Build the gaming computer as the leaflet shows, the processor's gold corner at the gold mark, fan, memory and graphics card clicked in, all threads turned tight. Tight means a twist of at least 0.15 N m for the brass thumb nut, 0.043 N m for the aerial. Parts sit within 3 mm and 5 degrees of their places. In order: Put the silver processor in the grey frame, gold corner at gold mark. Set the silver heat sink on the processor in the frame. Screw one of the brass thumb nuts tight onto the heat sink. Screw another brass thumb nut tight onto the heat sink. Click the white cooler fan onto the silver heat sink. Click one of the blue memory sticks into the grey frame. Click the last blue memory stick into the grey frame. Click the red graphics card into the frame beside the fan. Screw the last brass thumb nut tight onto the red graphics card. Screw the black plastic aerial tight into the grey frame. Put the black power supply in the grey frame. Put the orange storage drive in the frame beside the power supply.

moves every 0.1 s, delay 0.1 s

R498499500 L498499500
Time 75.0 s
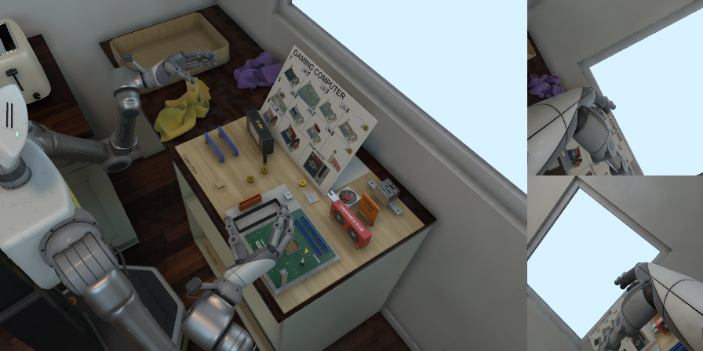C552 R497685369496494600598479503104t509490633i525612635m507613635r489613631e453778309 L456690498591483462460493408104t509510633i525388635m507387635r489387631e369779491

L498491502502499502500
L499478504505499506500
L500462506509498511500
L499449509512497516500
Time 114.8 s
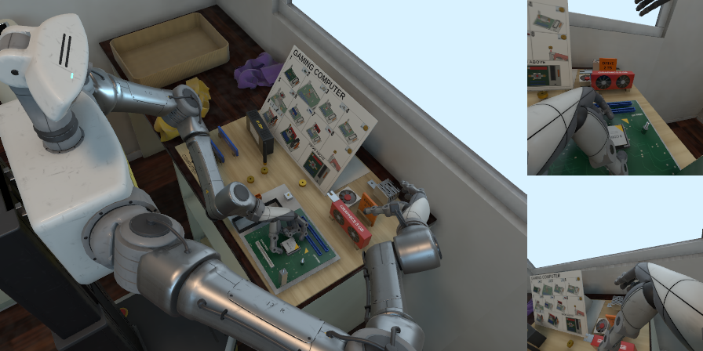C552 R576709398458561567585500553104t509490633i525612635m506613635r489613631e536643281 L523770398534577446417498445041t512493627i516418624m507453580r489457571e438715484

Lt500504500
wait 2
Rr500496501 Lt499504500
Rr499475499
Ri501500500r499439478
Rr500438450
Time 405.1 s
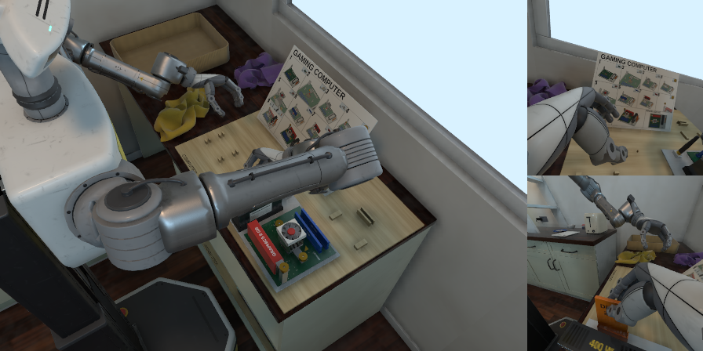C552 R491745438449581472445494583001t517542634i526560636m506559635r489547560e539644374 L474733503551564443426500433054t513484634i525414635m507414635r489413632e347673508

R500499498t500523491
Rt499523491i498488495
Rt499523491
Rt499523491
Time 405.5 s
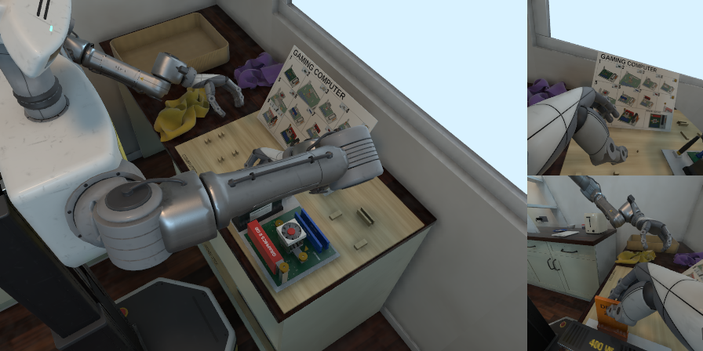C552 R491745438449581472445494583001t517542634i525560635m506559635r489547560e539644374 L475733503551564443426500433054t513484634i525414635m507414635r489413632e347673508

Rt499523490
R500500499500499501500t499523490
R500501499500497501500t499523490
R499501499t499523491
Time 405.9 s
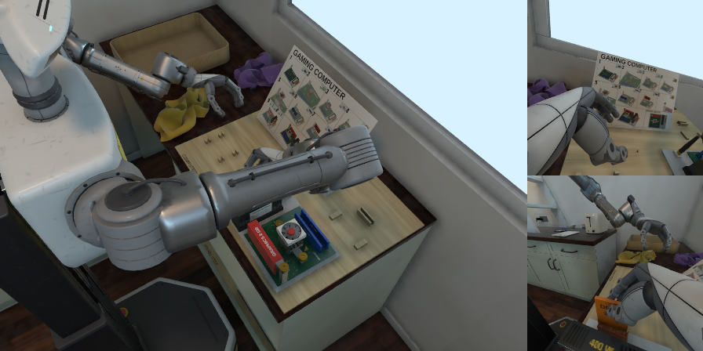C552 R491745438449581472444494583001t517542634i526560635m506559635r489547560e538644375 L474733503551564443426500433054t513484634i525414635m507414635r489413632e347673508

R497502498t499522491
R498502497500502500500t499522491
R499503496500504500500t499522491
R500504496t499522491
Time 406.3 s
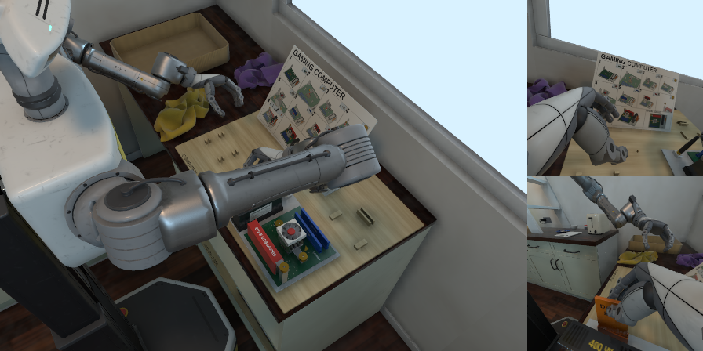C552 R491745438448581472445494583001t517542634i526560635m506559635r489547560e539645374 L474733503551564443426500433054t513484634i525414635m507414635r489413632e347673508

R501504496t499522491
R499499499t499522491
Rt499522491
Rt499522491
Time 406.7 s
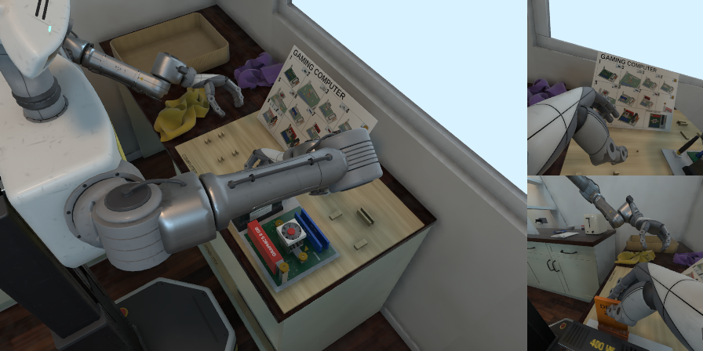C552 R491745438448581472446494584001t517542634i526560635m506559635r489547560e539644373 L474733503551564443426500433054t513484634i525414635m507414635r489413632e347673508

Rt499522491
Rt499522491
Rt499522491
R500497498t498521491m500489494
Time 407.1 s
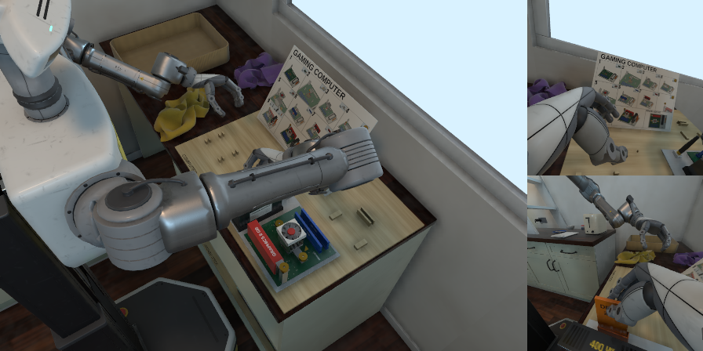C552 R491745438448581473446494584001t517542634i526560635m506559635r489547560e539644373 L474733502551564443426500433054t513484634i525414635m507414635r489413632e347673508

R500494499t498520493i497489496m500490495
R500491499t498519493i497490496
R499490499t498519493m499491495
R499492498t498519493
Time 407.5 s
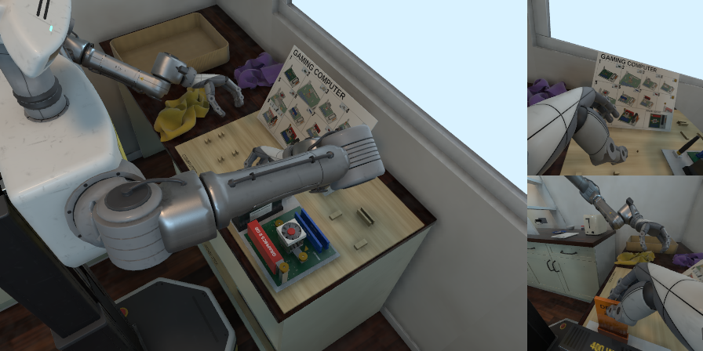C552 R491742438448581473446494584002t517542634i525560635m508559635r489547560e539642373 L474733503551564443426500433054t513484634i525414635m507414635r489413632e347673508

Rt498518493
Rt498518493m498491496
Rt498518493i499491496
Rt498518493
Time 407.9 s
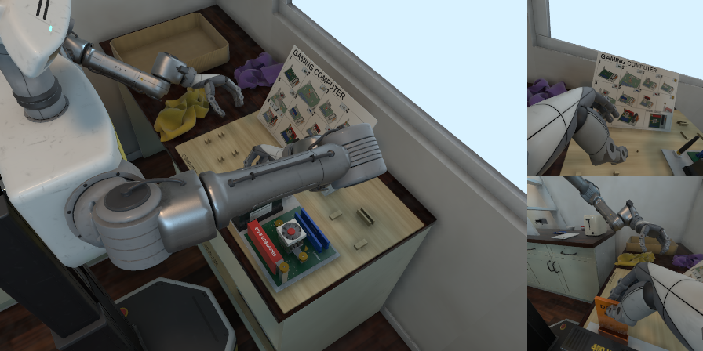C552 R491741438448581473446494584002t517542634i525560635m506559635r489547560e540641373 L474733503551564443426500433054t513484634i525414635m507414635r489413632e347673508

Rt498518493
Rt498517493
Rt498517493
Rt498517494
Rt498518494
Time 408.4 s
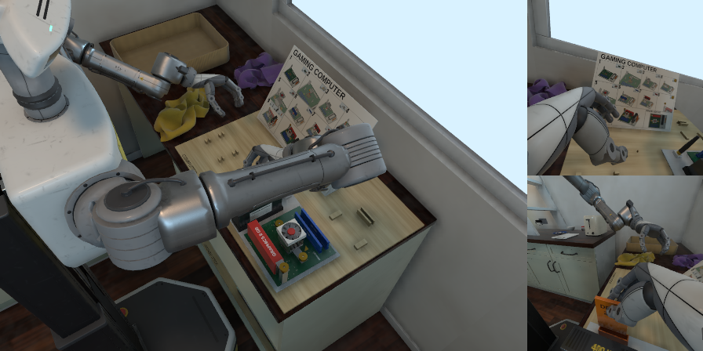C552 R491741438448581473446494584002t517541634i526560635m506559635r489547560e540641373 L474733503551564443426500433054t513484634i525414635m507414635r489413632e347673508

Rt498518494
Rt498522491i498489496m500490494
R500501498t498523490m500489494
R500502498501500499500t498523490
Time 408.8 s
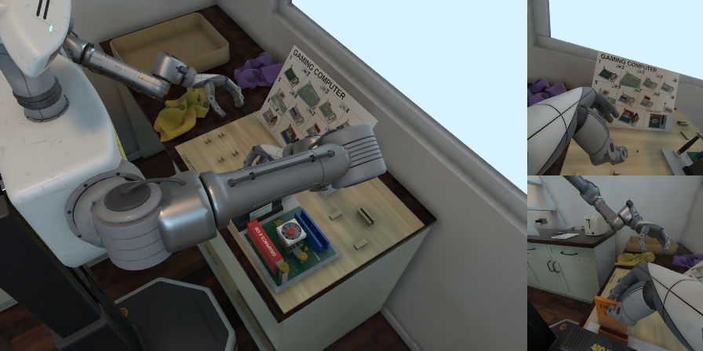C552 R491742438448581473446494584001t517542634i526560635m507559635r489547560e540642373 L474733503551564443426500433054t513484634i525414635m507414635r489413632e347673508

R500503498502501499500t498522491
R500503498501501499500t498522491
R500504498t498523491
R500504499t498523491i497489495
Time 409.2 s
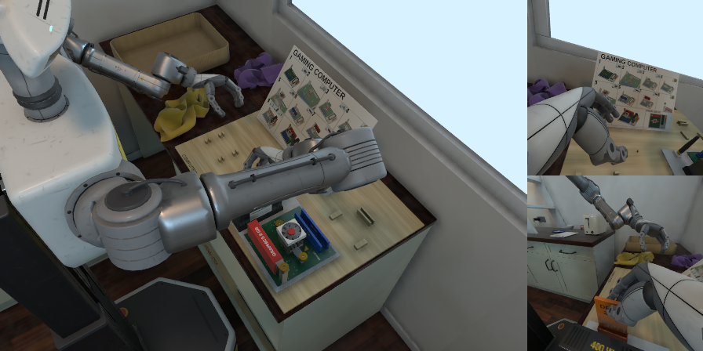C552 R491744438449582474447494584001t517542634i526560635m508559635r489547560e540643372 L474733503551564443426500433054t513484634i525414635m507414635r489413632e347673508

R499504499t498523491
R499504499t499523491
R500504498t499523491
R500499498t499523491
